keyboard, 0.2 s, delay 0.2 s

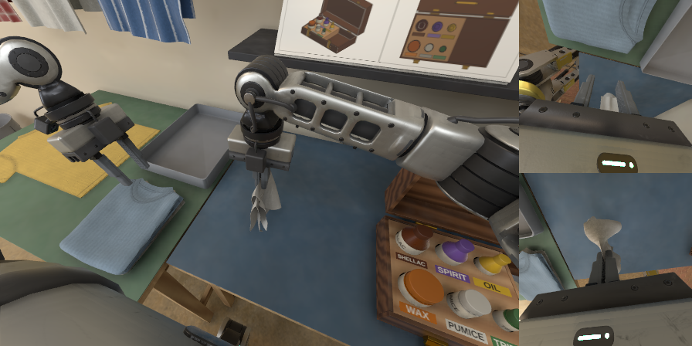R 4 332 275, 0 100 0, 96 0 -29, 3. L -259 305 279, 31 94 -12, 34 1 94, 39. Base. Head 20 48. Camera 496, 0 74 67, 100 0 0

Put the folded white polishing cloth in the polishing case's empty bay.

R> d19 r9 s7 q3 z3
